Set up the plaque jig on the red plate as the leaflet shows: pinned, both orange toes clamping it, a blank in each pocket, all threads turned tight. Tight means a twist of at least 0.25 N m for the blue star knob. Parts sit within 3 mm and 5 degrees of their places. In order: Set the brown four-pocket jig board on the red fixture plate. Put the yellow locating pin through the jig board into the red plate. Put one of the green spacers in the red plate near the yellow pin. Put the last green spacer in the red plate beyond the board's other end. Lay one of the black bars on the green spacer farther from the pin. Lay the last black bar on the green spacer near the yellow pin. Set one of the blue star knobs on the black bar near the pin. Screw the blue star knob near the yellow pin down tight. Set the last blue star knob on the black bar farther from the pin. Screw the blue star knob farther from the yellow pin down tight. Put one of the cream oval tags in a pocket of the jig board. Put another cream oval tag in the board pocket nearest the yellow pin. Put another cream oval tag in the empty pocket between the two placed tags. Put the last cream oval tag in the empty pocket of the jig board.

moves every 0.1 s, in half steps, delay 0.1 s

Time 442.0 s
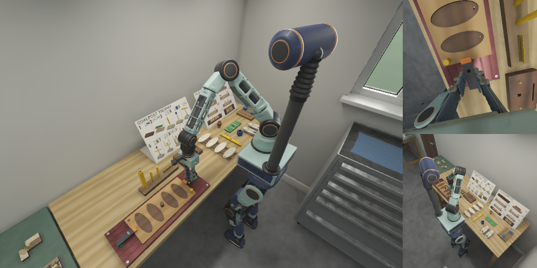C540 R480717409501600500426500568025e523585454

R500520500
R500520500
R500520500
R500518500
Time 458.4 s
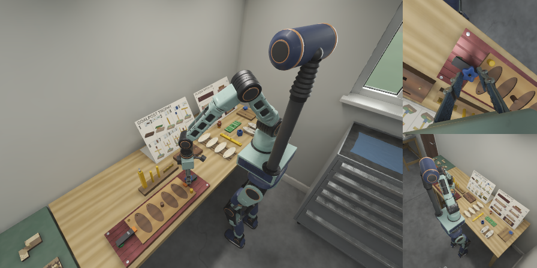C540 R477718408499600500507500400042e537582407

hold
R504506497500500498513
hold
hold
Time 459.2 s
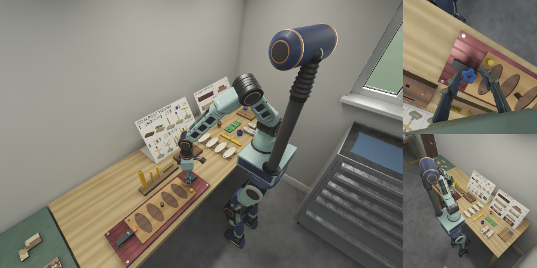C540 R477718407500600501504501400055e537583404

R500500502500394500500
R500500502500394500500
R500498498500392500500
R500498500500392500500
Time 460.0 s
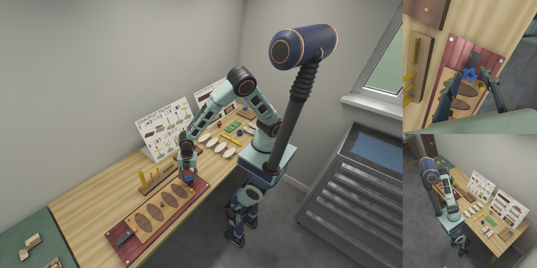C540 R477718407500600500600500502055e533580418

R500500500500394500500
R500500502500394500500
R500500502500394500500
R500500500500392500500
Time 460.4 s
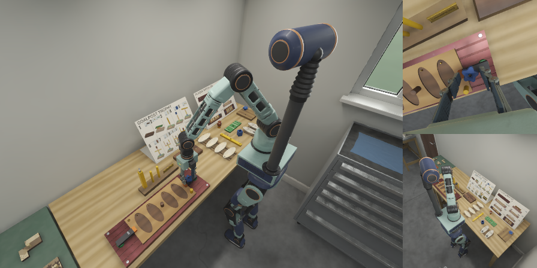C540 R478718407500600500567500574055e531580425

R500500500500394500500
R500500500500394500500
R500500502500394500500
R500502502502392500500
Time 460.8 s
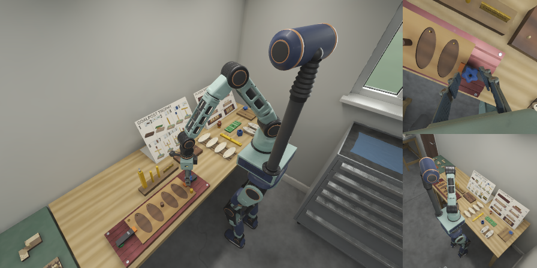C540 R478718407500600499493501600055e528580433

R500500500502394500500
R500500498500394498500
R500500500500394498500
R500502502500394500500
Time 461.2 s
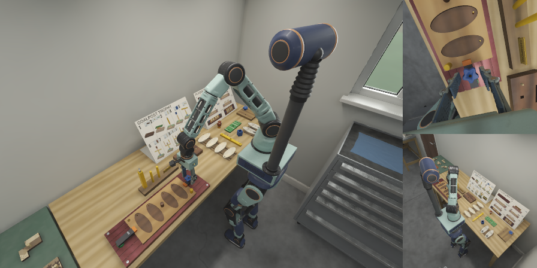C540 R478718407500600500422500563055e526582440

R500500500500394500500
R500500500500394500500
R498500500500394500500
R500502502500392500500
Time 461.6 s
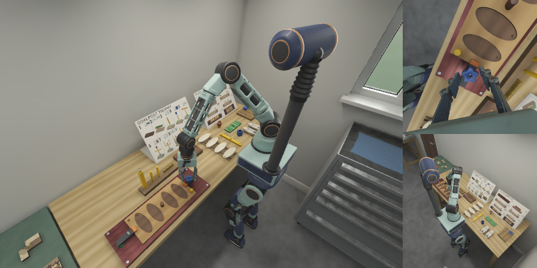C540 R478718407500600500401500486055e523584448

R500502500500394500500
R500500500502394500500
R500500500502392500500
R500500500500392498500
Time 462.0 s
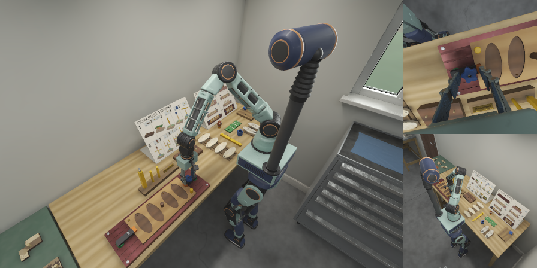C540 R477718407500600500441500419055e521588455

R500500500500394498500
R500502500500392500500
R500502500500394500500e486536545
R500500502500404500500
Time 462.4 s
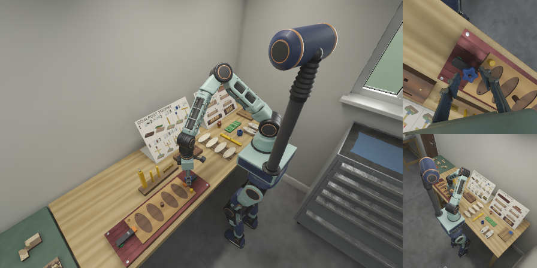C540 R478718407500600500520500402055e518593463

R500500502500444500500
R500500498500482500500
hold
R500500500500500500460
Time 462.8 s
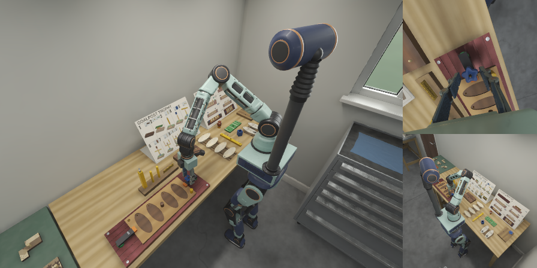C540 R477718407499600500561500421055e517598469

R500500502500500500460
R500500500500500500460
R500500500500502500460
R500500500500502500460
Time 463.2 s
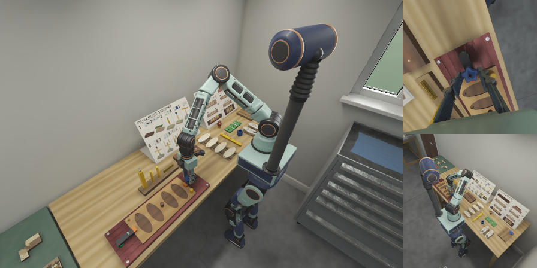C540 R478718407500600500562500421043e517598469

R500500500500500500490
R500500500500510500490
R500500500500550500490
R500500500500588500500
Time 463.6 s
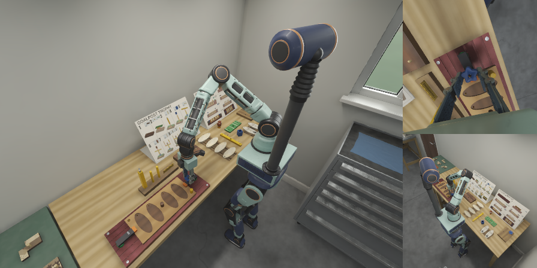C540 R478718407500600500559500419042e517597469

R500500500500604500500
R500500500500608500500
R500500500500606500500
R500500500500608502500
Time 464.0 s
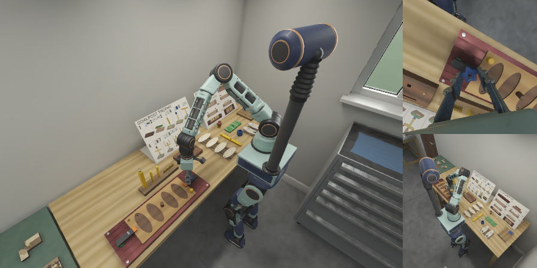C540 R477718407500600500490500401042e519592462

R500500500500606502500
R500500500500608502500
R500500498498608502500
R500500498500608502500
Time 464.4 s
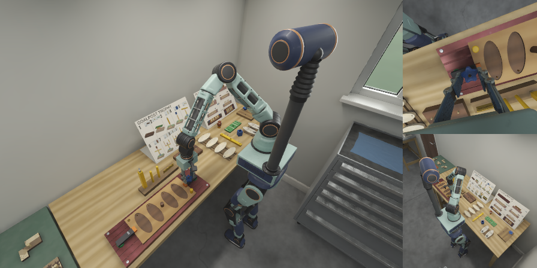C540 R478718407501600501421501439042e521587453

R500500498500606502500
R500500498500606502500
R500500498500608502500
R500500498500608502500
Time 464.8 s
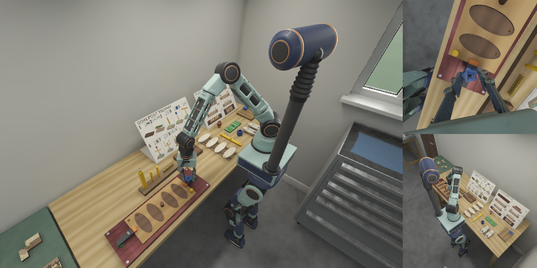C540 R478719407501600500401501517042e524584446

R500498498500606502500
R500498498500606502500
R500498498500606502500
R500498498500608500500
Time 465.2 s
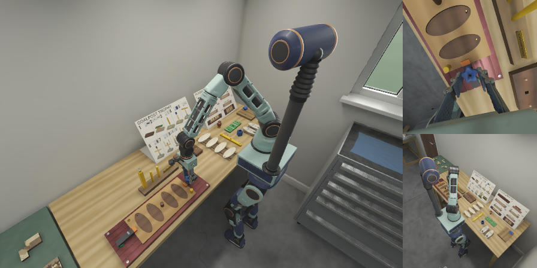C540 R478719407501600499444501583042e526581438

R500498498500608500500
R500498498500606500500
R500498498500606500500
R500498498500606500500
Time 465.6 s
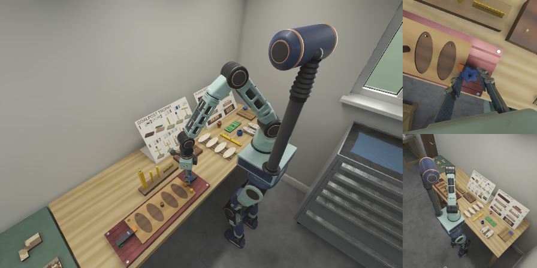C540 R478719407501600499523501597042e529580431

R500498498500606500500
R500498498500606500500
R500498498500608500500
R500498498500608500500
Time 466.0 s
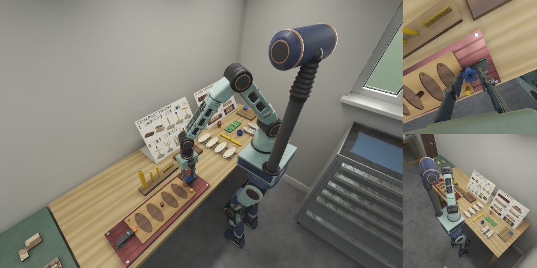C540 R477719407500600500586500550042e531580423

R500498498500608500500
R502498498500606500500
R502498498500606500500
R502498498500608500500
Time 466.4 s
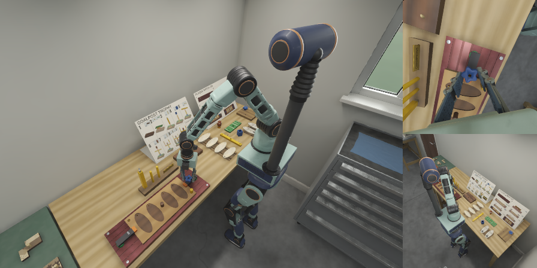C540 R477719408499600500596501472042e534580415

R503498496498608498500
R503498496498608498500
R504500497500606498500
R504500497500598498500e518520440
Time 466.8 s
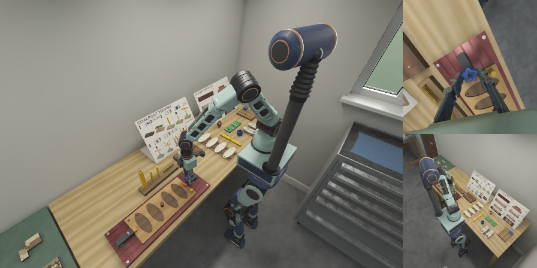C540 R477719408499600500545501411042e536582408

R504500497498558500500
Re507508479
R503500496498502498500
hold
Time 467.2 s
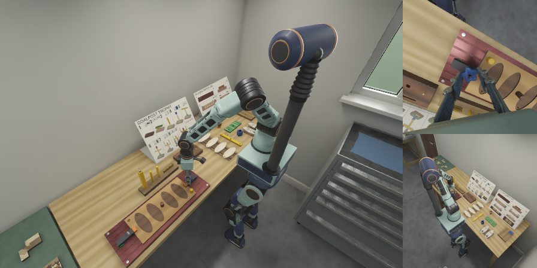C540 R477719408499600501500501400042e539585399

hold
R504498497500498500513
hold
R503498496498498498500
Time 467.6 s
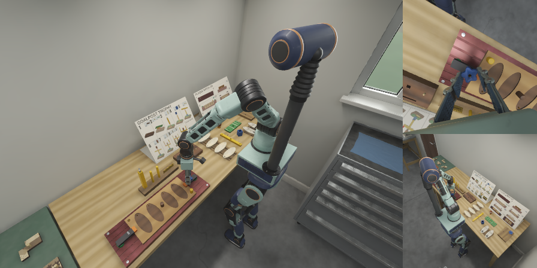C540 R477719408499600501500501400043e539585398

hold
R502502502500490498500
R502502500500450500500e499498504
R500500500500410502500
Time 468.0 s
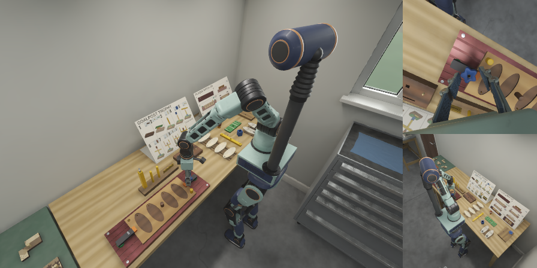C540 R477718407500600500503500400055e539585399

R500500500500394500500
R500500502500392500500
R500500502500392500500
R500500500500394500500
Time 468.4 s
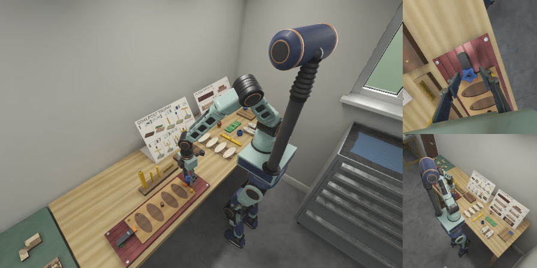C540 R477719407500600500570500428055e537583405

R500498500500394500500
R500498500500394500500
R500500500500394500500
R498500500500394500500
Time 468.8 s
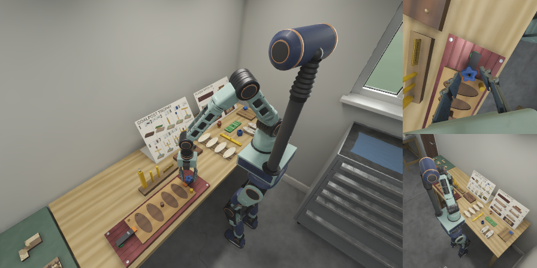C540 R478718407500600500600500501055e535581413

R498500500498392500500
R500500502498394500500
R500500502500394500500
R502500500500394500500
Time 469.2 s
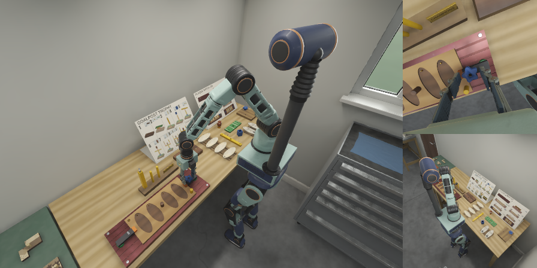C540 R477719407500600500568500573055e532580421

R500500500500394500500
R500500500500394500500
R500500500500392500500
R500500500500394500500
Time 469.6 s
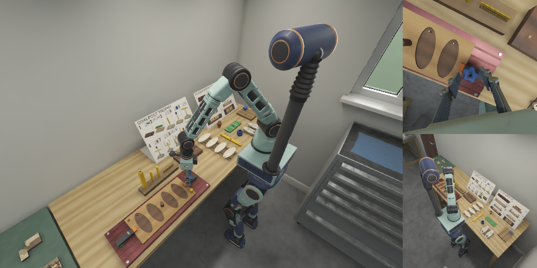C540 R478718407500600500493500600055e530580428

R500500502500394500500
R500500502500394500500
R500500500500394500500
R500500500500394500500
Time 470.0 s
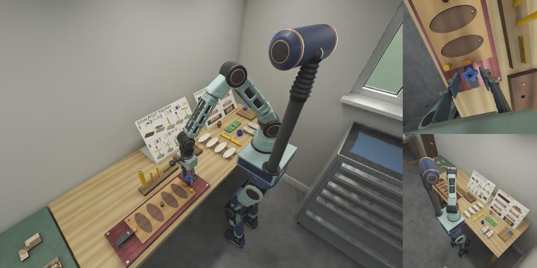C540 R478718407500600500423500563055e527581436

R500500500502392500500
R500500500502394500500
R500500500500394500500
R500500502500394498500e490510531
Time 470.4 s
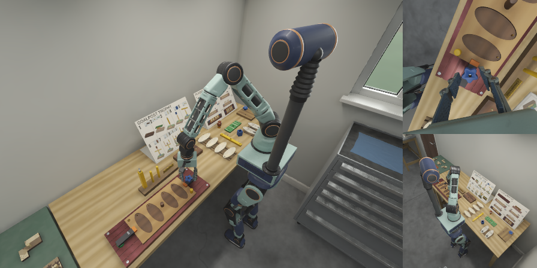C540 R478718407500600501401500488055e525582443

R500502502500392498500
R498502498500392500500
R500500500500394500500
R500500500500394500500
